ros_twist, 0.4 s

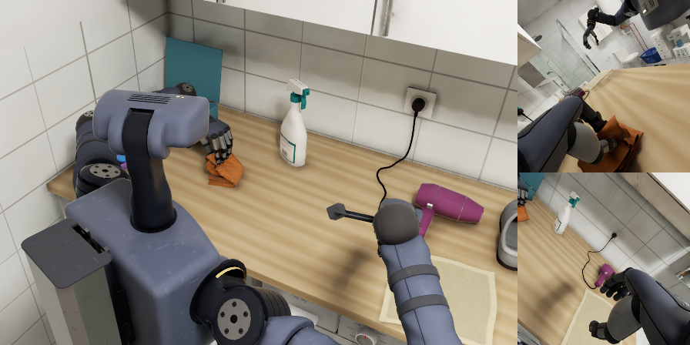R 415 -249 234, 21 10 -97, 87 43 23, 50, tips 15 14 124, 21 79 125, 4 79 125, -12 80 121, -28 81 110. L 506 368 61, -2 -40 -92, 1 92 -40, 6, tips 18 -29 124, 21 -50 126, 6 -49 127, -12 -48 122, -28 -49 110. Base. Camera -316 -625 980, 56 57 -60, 71 -70 1

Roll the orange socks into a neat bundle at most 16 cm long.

right_twist: {linear: {x: 0.000, y: 0.000, z: 0.000}, angular: {x: 0.00, y: 0.00, z: 0.00}}
right_gripper: {position: 0.050}
right_thumb: {thumb_x: 0.000, thumb_y: 0.000, thumb_z: 0.000}
right_index: {index_x: 0.000, index_y: 0.000, index_z: 0.000}
right_middle: {middle_x: 0.000, middle_y: 0.000, middle_z: 0.000}
right_ring: {ring_x: 0.000, ring_y: 0.000, ring_z: 0.000}
right_little: {little_x: 0.000, little_y: 0.000, little_z: 0.000}
left_twist: {linear: {x: -0.006, y: 0.050, z: -0.039}, angular: {x: -0.28, y: 0.00, z: -0.27}}
left_gripper: {position: 0.000}
left_thumb: {thumb_x: -0.002, thumb_y: 0.021, thumb_z: 0.015}
left_index: {index_x: 0.001, index_y: -0.022, index_z: 0.014}
left_middle: {middle_x: -0.002, middle_y: -0.017, middle_z: 0.008}
left_ring: {ring_x: -0.003, ring_y: -0.015, ring_z: 0.002}
left_little: {little_x: -0.003, little_y: -0.013, little_z: 0.000}
cmd_vel: {linear: {x: 0.000, y: 0.000}, angular: {z: 0.000}}
